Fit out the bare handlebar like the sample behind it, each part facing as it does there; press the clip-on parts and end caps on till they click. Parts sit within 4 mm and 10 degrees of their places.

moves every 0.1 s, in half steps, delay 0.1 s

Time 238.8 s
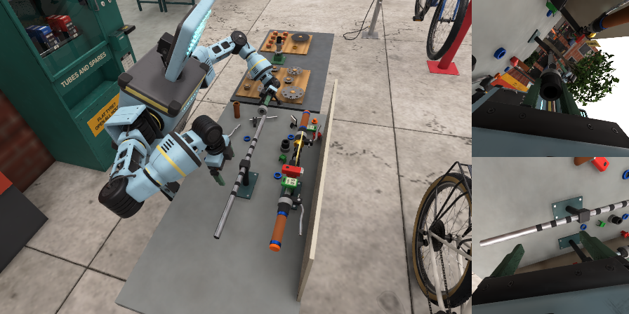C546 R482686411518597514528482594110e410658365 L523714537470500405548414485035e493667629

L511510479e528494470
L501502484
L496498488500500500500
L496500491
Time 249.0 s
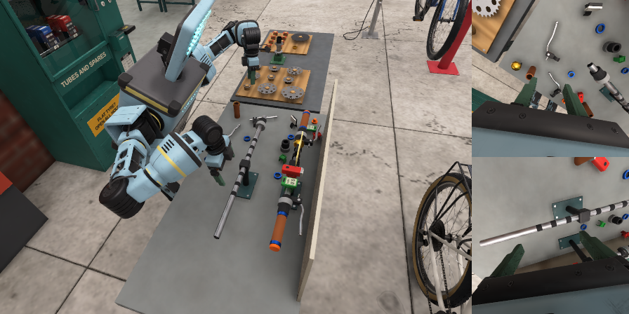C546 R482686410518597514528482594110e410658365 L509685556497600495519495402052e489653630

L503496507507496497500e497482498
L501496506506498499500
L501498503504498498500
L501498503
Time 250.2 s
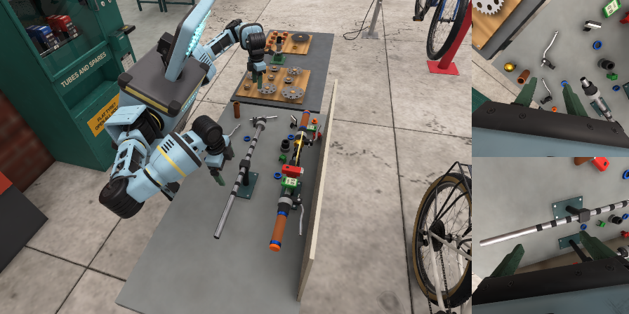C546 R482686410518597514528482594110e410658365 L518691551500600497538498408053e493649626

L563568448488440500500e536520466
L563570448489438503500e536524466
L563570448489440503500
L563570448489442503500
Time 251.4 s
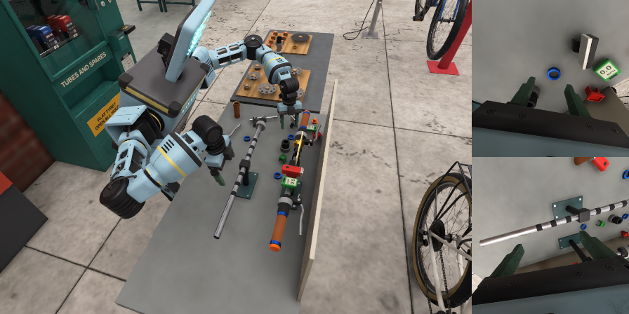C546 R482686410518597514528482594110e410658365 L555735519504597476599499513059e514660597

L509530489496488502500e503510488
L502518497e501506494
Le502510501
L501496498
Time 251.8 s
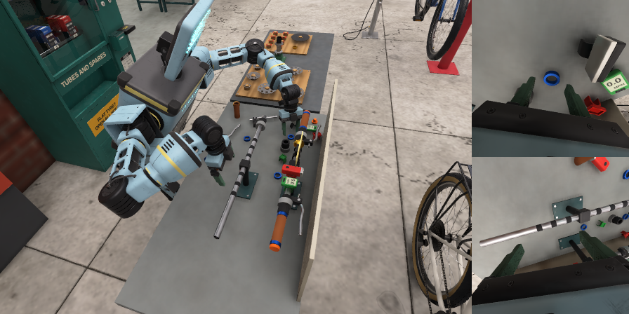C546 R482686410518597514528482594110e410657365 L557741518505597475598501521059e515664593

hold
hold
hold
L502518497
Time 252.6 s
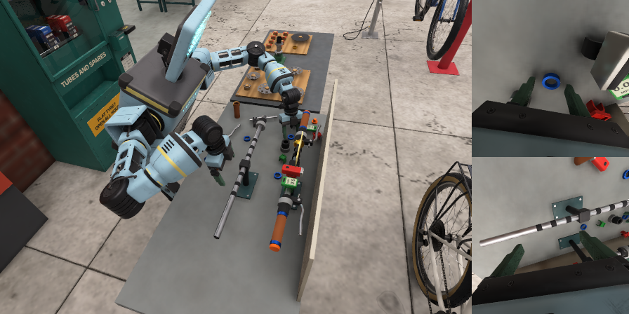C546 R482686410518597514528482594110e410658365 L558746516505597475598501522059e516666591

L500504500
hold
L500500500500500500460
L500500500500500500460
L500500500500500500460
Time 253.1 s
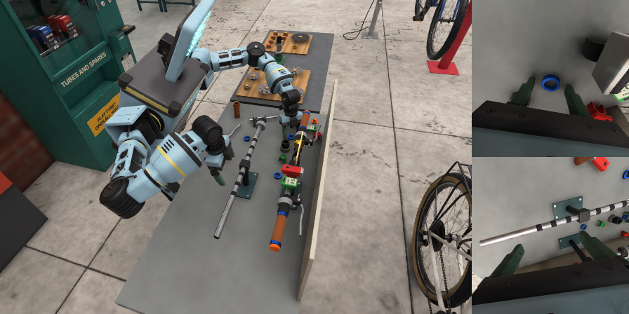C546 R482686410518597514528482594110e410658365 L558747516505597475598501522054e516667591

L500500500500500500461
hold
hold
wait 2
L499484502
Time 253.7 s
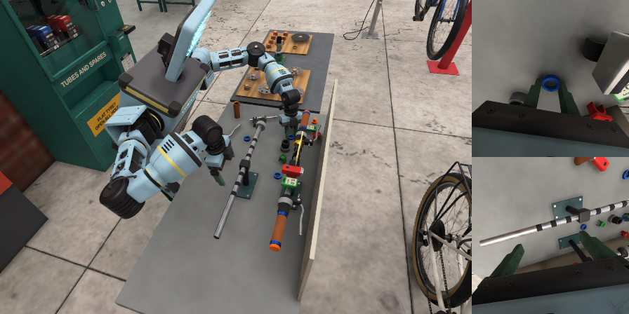C546 R482686410518597514528482594110e410658365 L558747516505597475598501522034e516667591

L498466503497498501500
L492448505480488506500e484472540
L482438505460478515500e473470566
L472442511448472522500e463476581
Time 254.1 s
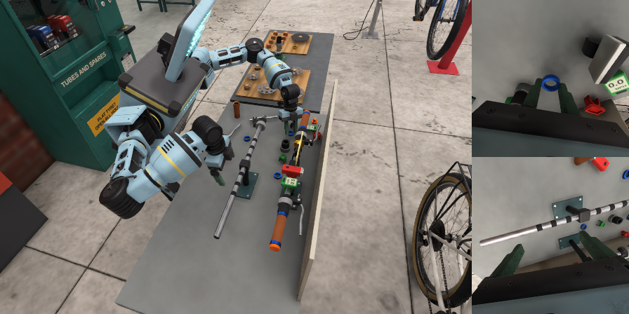C546 R482686410518597514528482594110e410658365 L556739517504594466596506527034e515663595

L464454515443472528500e460498583
L462456523441474534500e454516585
L461456532443476538500e449524581
L461456539444476540500e445528576
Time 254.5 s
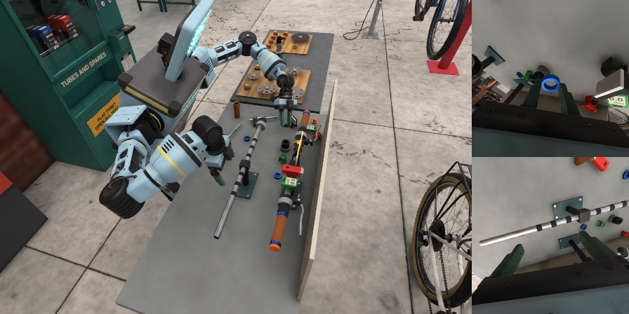C546 R482686410518597514528482594110e410658365 L549729521496572431584540537034e506662612

L461454539446478541500e447528566
L459458536446478544500e448524557
L457458527446480544500e456520543
L457464513446482544500e466518531
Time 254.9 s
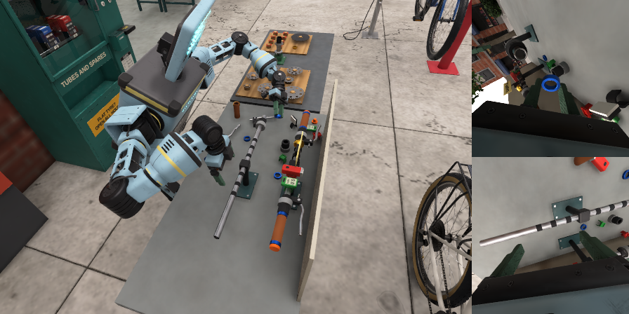C546 R482685410518597514528482594110e410658365 L540719529493538408559576526034e494667627

L455470500448488545500e479520518
L461474494453492541500e495514504
L467480493461496532500e506508494
L477486495476500520500e505504496
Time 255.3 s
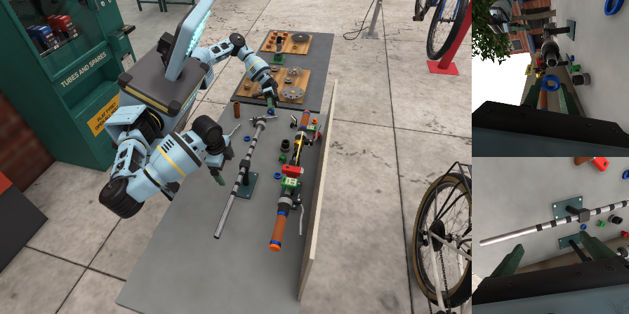C546 R482686410518597514528482594110e410658365 L531713529496501400531595499034e490670632

L486492500e500496500
L492498502498502503500
hold
hold
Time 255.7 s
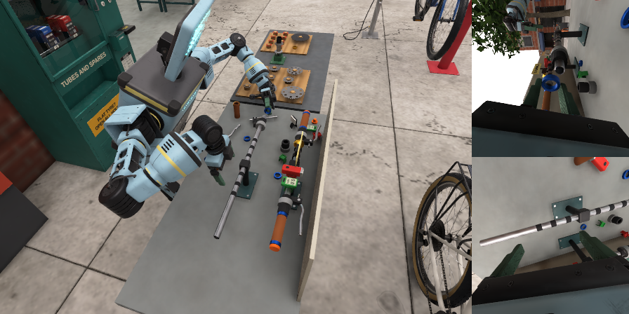C546 R482686410518597514528482594110e410658365 L528712529495493400524597492034e490670631

hold
L493508496
L486516492
L483520489e510498492
L483518489e511498490
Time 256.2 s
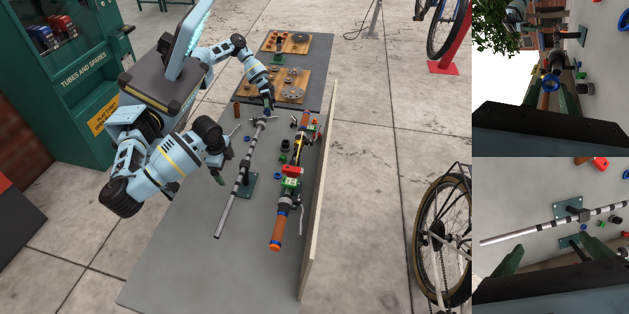C546 R482686410518597514528482594110e410658365 L527713528495493400524597492034e490671631

L489510488e511498490
L494504487e510494492
L497500486e510492492
L497500489e511492490
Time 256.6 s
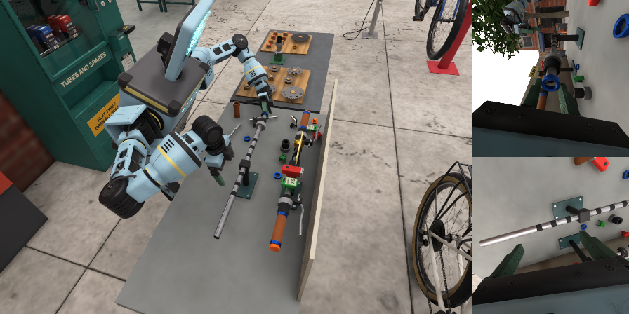C546 R482686410518597514528482594110e410658365 L524716526495493400524597492034e493670629

L496500491e511490490
L496500491
hold
hold
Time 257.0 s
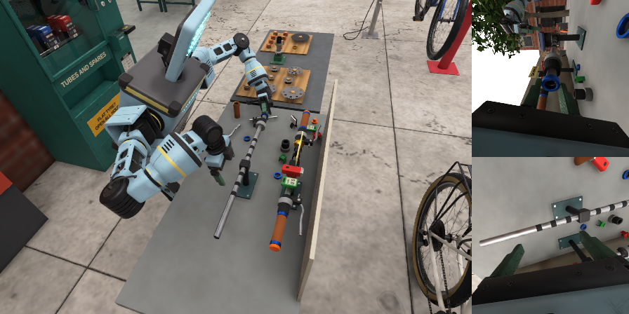C546 R482686411518597514528482594110e410658365 L524716524496492400524597492034e495669627

hold
hold
L492500476e515494483
L484500454e529488469
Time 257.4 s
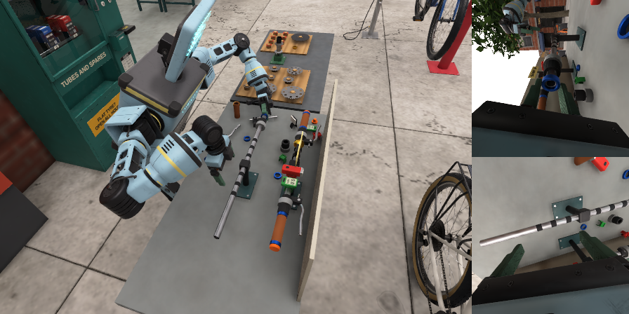C546 R482686410518597514528482594110e410658365 L524716523495493400524597492034e495668627

L484502454
L488502471
L494500487
hold
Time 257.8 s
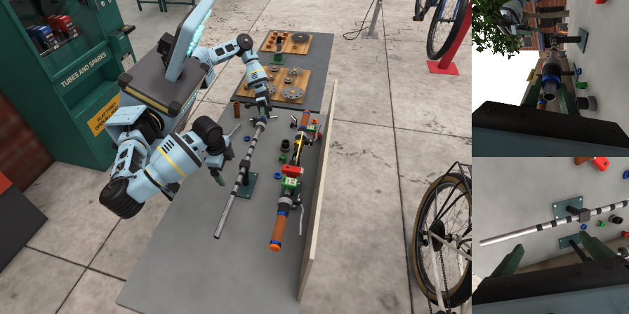C546 R482686410518597514528482594110e410658365 L521716515495493400524597492034e500667621

hold
hold
L498502499500500500515
hold
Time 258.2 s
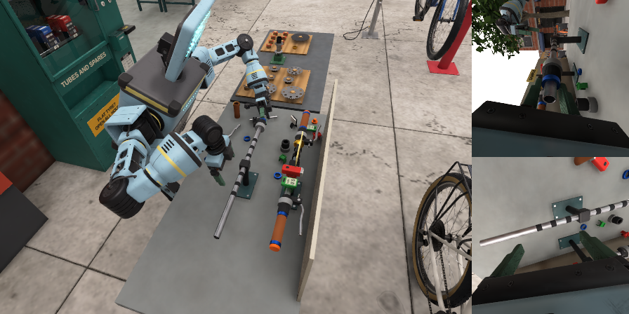C546 R482686410518597514528482594110e410658365 L521716515495493400524597492035e500667621

hold
hold
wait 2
R518504521503506499500 L512496510
R537508542506516501500 L527494524504500498500
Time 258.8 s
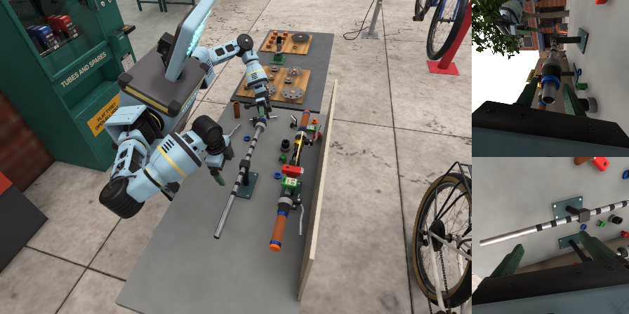C546 R483686411518597514528481594110e410658365 L521716515495493400524597492049e500668621

R558514565512534503500 L541492547515496491500
R573518579518548504500 L547486565527492484500
R577522588522556507500 L534480573534492479500
R572526588524558508460e583490533 L518478573537492478500e424466561
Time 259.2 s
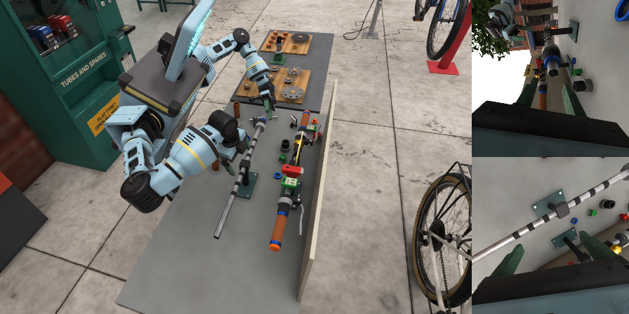C546 R496689425520596518554474580110e424657369 L530713526499507400533594506049e495662626

R561526580521554508460 L508482559532492480500e427488556
R549522573519546507460 L505486548525492483500
R543522567517540506469 L502488542523494486500
R537520558516534505500 L502490539525496487500
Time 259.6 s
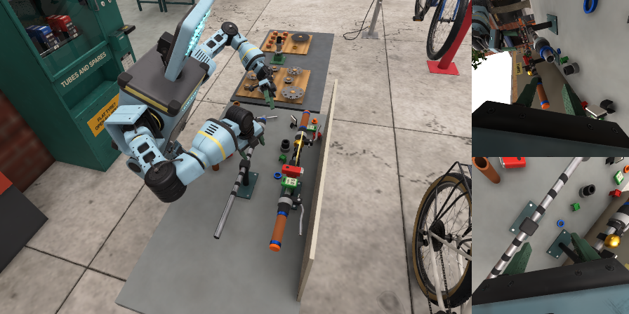C546 R509695442522595524581469550072e440656376 L531710538507528404544585528049e481657637

R528518553513530506500 L503488537525498487500
R525518551513528506500 L503488537522498488500
R530522557515532507500 L502486549529500488500
R540530575519542512500 L507480580549502486500
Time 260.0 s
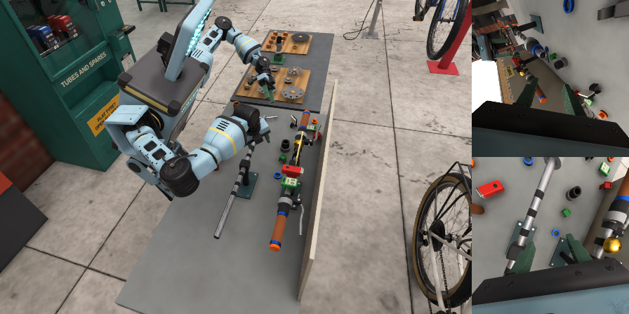C546 R515699454523593528591469527062e449658382 L532708547512543411551574543049e473651640

R549538592524548515500 L512470605565504487500
R553546597524550515500e561522562 L515464616570508490500
R555548593524550515500e557520567 L518462610565510491500
R559552587524550518500 L518464596553510495500
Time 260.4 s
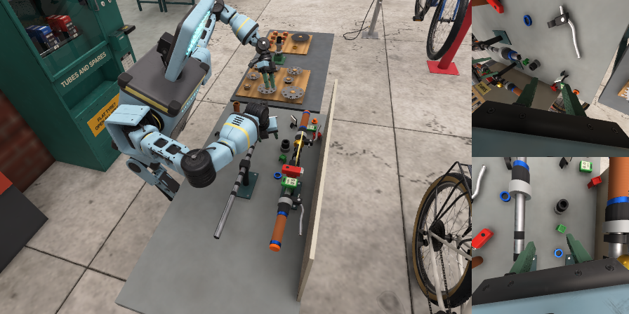C546 R526708473525591534597478489062e462662394 L535701569515577439559543568049e466621630

R563556580524550518500 L516470576537508497500e491454459
R568564573524548518500 L512482552520506498500e492486490
R567562563519540514500 L508488533508502498500e493500503
R556554547512524507500 Le496502502
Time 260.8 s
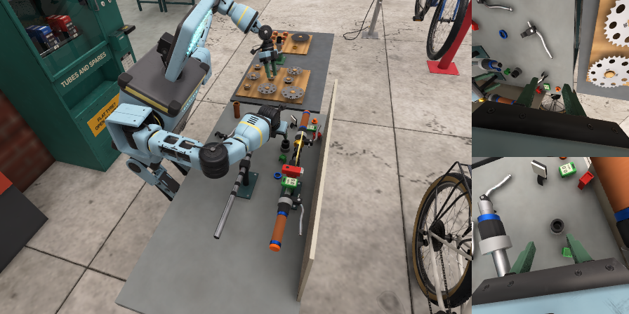C546 R540720490526587541588496453062e472670409 L538696584515589457563525573049e463610621

R539544529505510503500
R522530514
R510518506
R504508500501500498500
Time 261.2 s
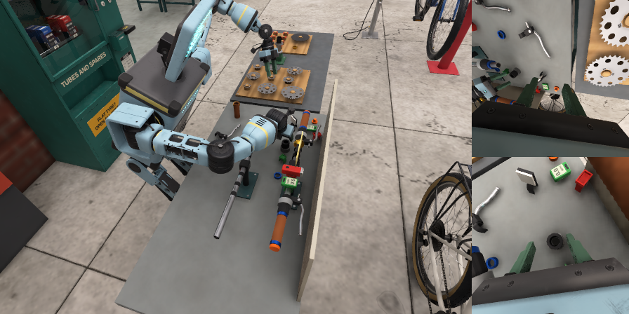C546 R547729496526587542584500446062e477676419 L538695585515589458563524573049e462610621

hold
hold
hold
R501508494
R505518489
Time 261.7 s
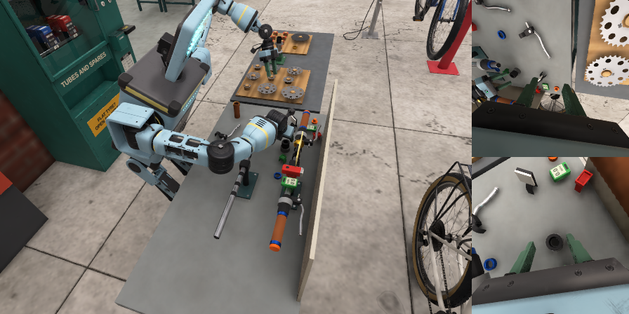C546 R547729496527587542584500446062e477677420 L538695585515589458563524573049e462610621

R508534495
R508544505
R506540509
R505526508
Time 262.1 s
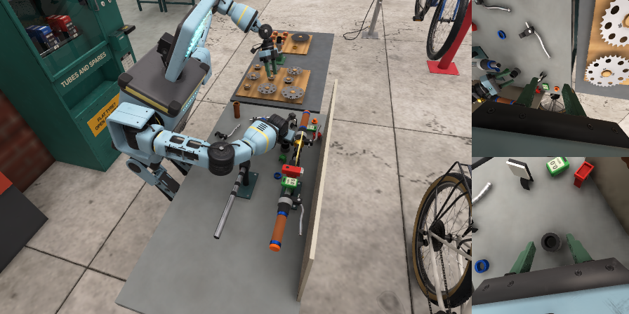C546 R549736495527587542584500446062e476681421 L538695585515589458563524573049e462610621

R502512504
hold
hold
R500500500500500500460
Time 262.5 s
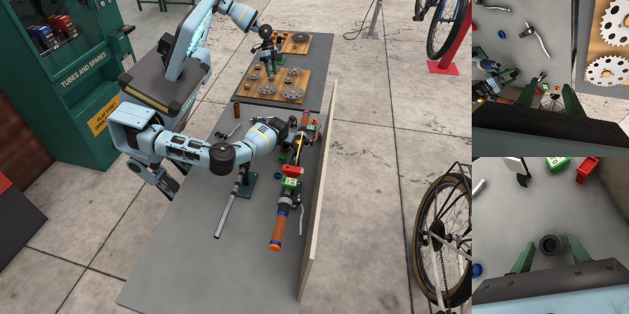C546 R549740496527587542584500446062e477683422 L538695585515589458563524573049e462610621

R500500500500500500460
R500500500500500500460
R500500500500500500461
hold
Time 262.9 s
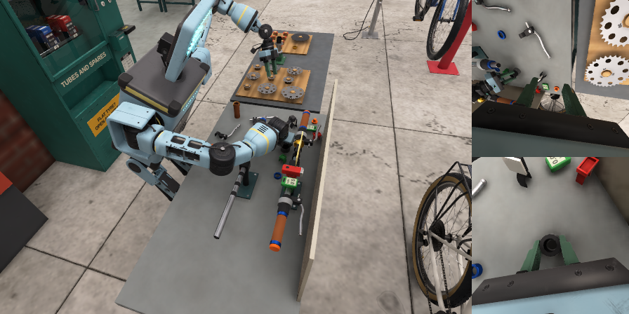C546 R549740496527587542584500446036e477683422 L538695585515589458563524573049e462610621

hold
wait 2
R498484496
R494468491500502500500
R486452482507512504500
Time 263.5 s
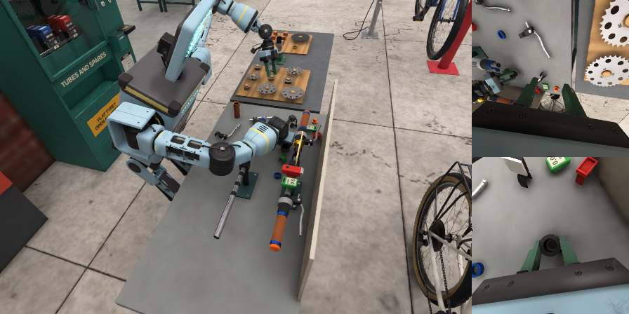C546 R549738495527587542584500446035e477682422 L538695585515589458563524573049e462610621

R475446468512522510500
R463442453519534514500
R456444439524546518500
R450446429529550521500
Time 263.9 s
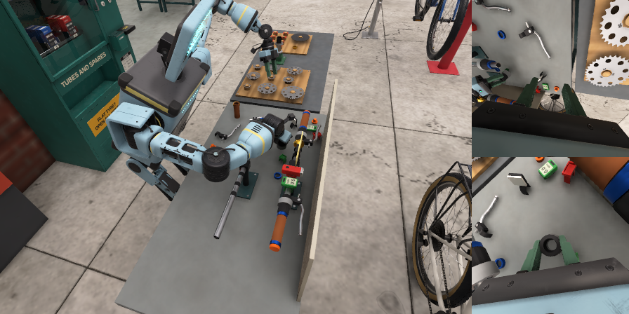C546 R543726488530584546571512431035e473677411 L538695585515589457563524573049e462610621

R448448420531550519500e435486405
R450450414531548519500e423482405
R452454411529546518500
R454458408529542518500
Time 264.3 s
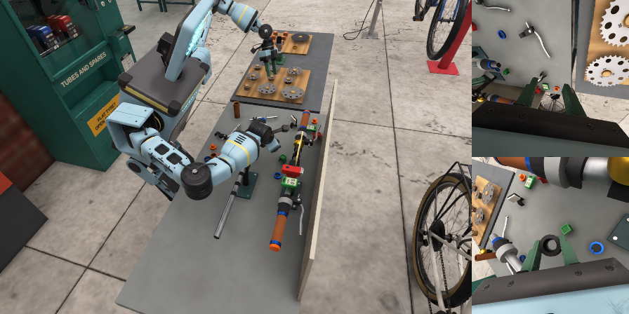C546 R532715470537577551538538416035e459674390 L538695585515589457563524573049e462610621

R457460407529540518500
R461462405529538521500
R463464404529536521500
R463466404529534521500
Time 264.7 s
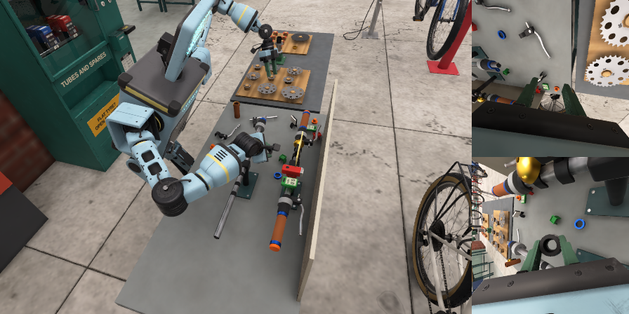C546 R523706450543571555506559419035e440673375 L538695585515589457563524573049e462610621

R463468404529532521500
R463470401528530523500e417490471
R464472399527528524500e424488478
R464474399528526527500e428490483
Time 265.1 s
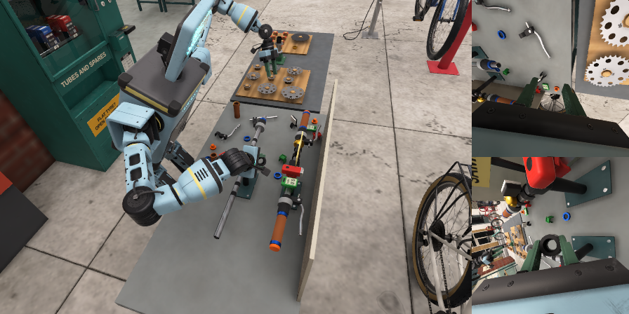C546 R514699429546566560478574436035e420672367 L538695585515589458563524573049e462610621

R461478400530526528500
R460484402529524530500
R458486401528524531500
R456490401529524532500
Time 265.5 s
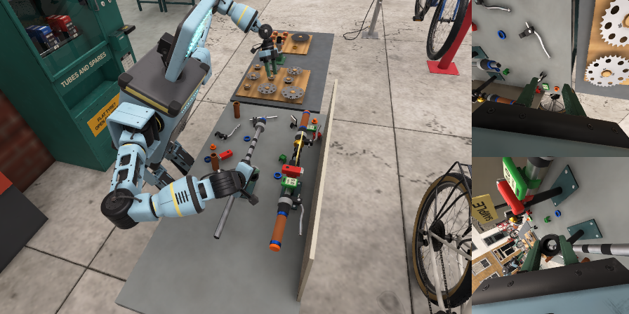C546 R505695407544561565452578460035e406671364 L538695585515589458563524573049e462610621

R453496402529522532500
R449502404528522534500
R446508405527522536500
R442516407529522537500
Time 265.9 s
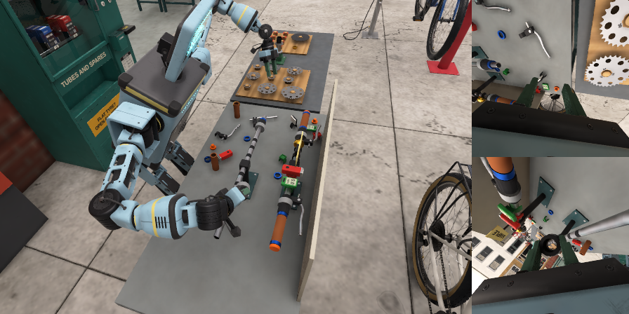C546 R494694386542557571429569487035e397670364 L538695585515589458563524573049e462610621

R440520411527522536500
R438526414526522538500
R436530417526520538500
R434534421527520536500
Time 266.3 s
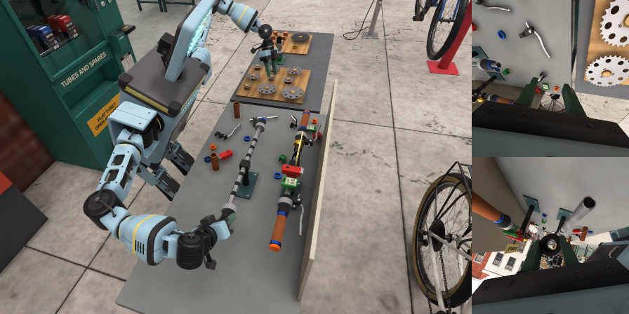C546 R481698367539552576413547513035e393671364 L538695585515589458563524573049e462610621

R436536425525520532500
R446530435515514521500
R460522451505506510500
R474512470502500504500e512498500
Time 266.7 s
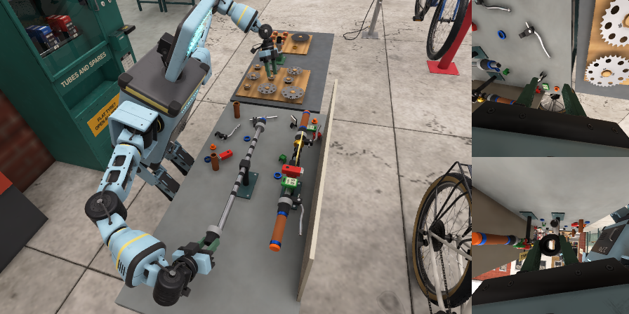C546 R467705352539548578408526529035e393673364 L538695585515589458563524573049e462610621

R486506482
hold
R499502497
hold
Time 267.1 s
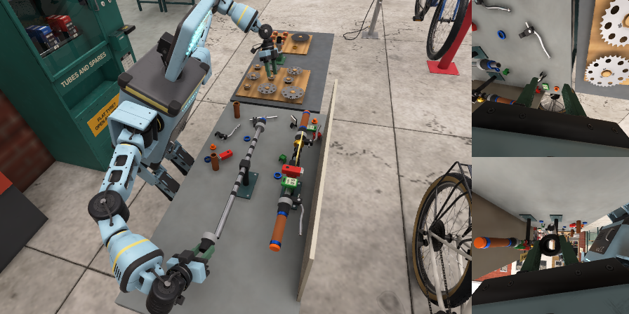C546 R465706348538548579408525529035e395672364 L538695585515589458563524573049e462610621

hold
R502514504
R506528506
R509534508500502500500
R510532506
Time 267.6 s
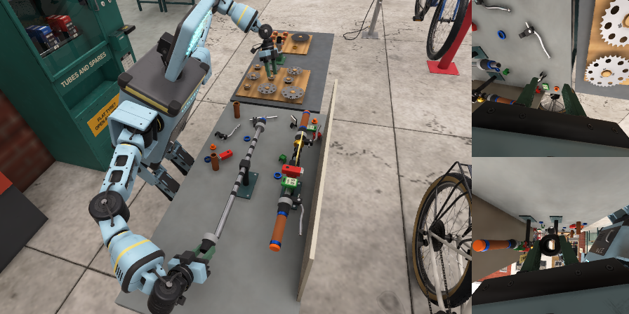C546 R465709349538548579408525529035e395673364 L538695585515589458563524573049e462610621

R507534507499502502500
R507530507
R506518509
R506506513
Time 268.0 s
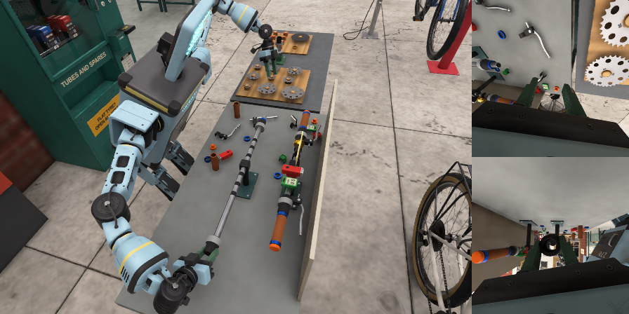C546 R467716350539549578408525530035e396675364 L538695585515589458563524573049e462610621

R503500514
R503500511
R503500511
R504498512
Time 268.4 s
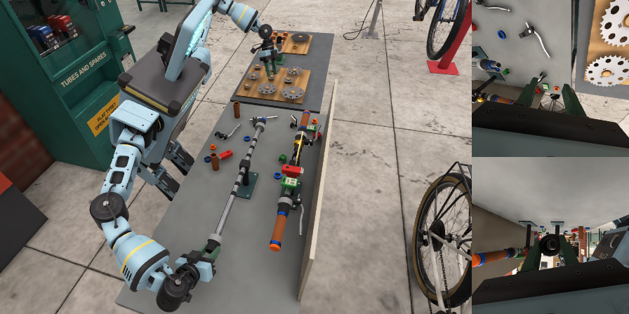C546 R468717353539549578408525530035e394675364 L538695585515589458563524573049e462610621

hold
hold
hold
R508498521
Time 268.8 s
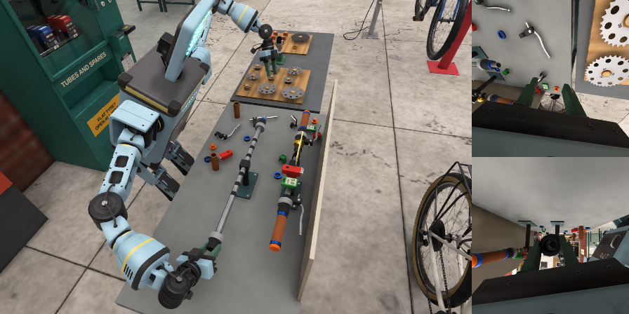C546 R469717354539549578408525530035e393675364 L538695585515589458563524573049e462610621

R513498543
R516498553
R515498552
R516498553
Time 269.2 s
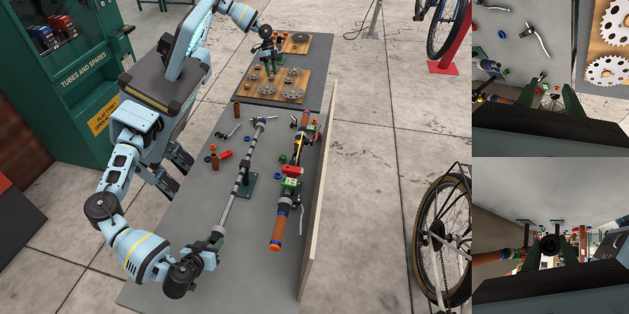C546 R471717361539549578408525530035e390673365 L538695585515589458563524573049e462610621

R516498550
R512496538
R507496526501500498500
hold
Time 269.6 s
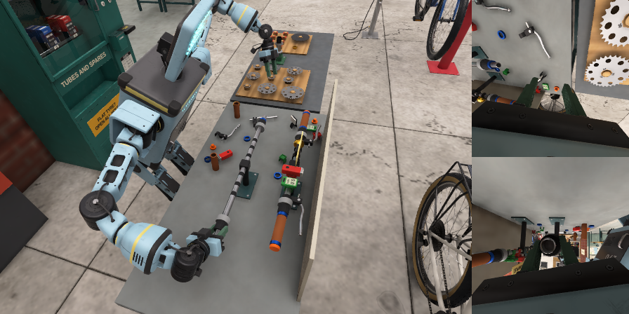C546 R474717371539549578408525530035e387673365 L538695585515589458563524573049e462610621

hold
hold
R500498500
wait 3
R500500500500500500517
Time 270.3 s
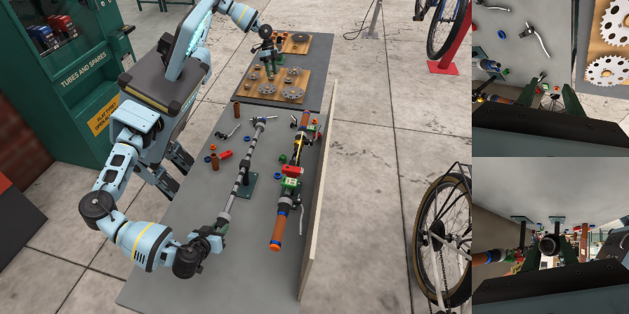C546 R475717373539549578408525530035e387673365 L538695585515589458563524573049e462610621

hold
hold
hold
hold
hold
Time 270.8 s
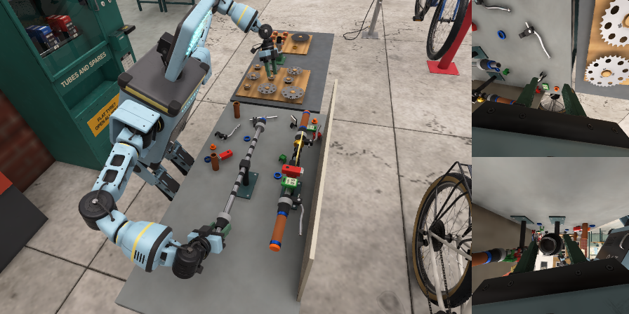C546 R475717373539549578408525530052e387673365 L538695585515589458563524573049e462610621

R499500502
hold
L498498503500502500500
L495498504
L493498507498502499500
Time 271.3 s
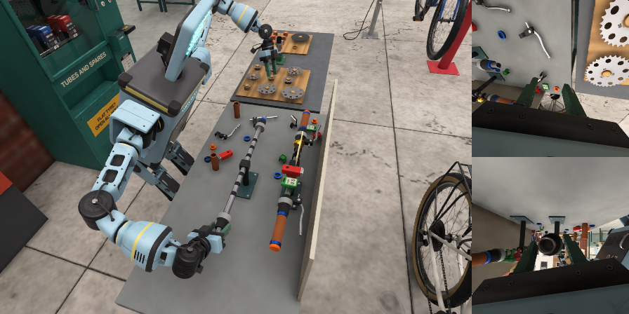C546 R475717373539549578408525530052e387672365 L538695585515589458564524573049e462610621

L490496508497504498500
L487496509497504498500e483512520
L484496511496506500500e480516525
L481496512494508499500e479520527
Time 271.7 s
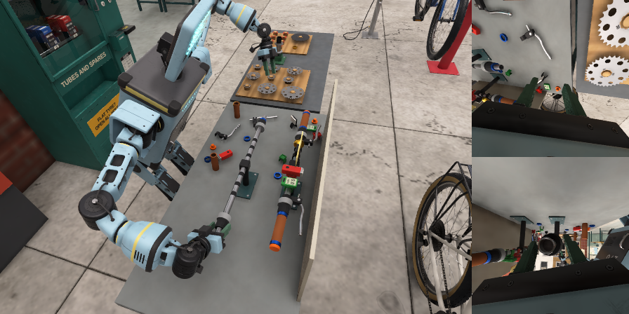C546 R475717373539549578408525530052e387672365 L536694586515588456566525571049e460611624

L479496511495508497500e476520527
L478498510493508496500e475524529
L476498508492512497500e474530531
L474502507492514497500e475536532
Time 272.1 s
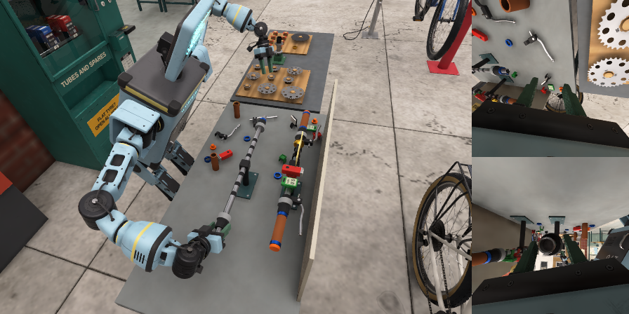C546 R475717373539549578408525530052e387672365 L531694589514586451570526566049e454616630

L473504505490514496500e474538533
L472504499489516495500e476542535
L471506494489520495500e479548534
L470508491490522494500e483552532
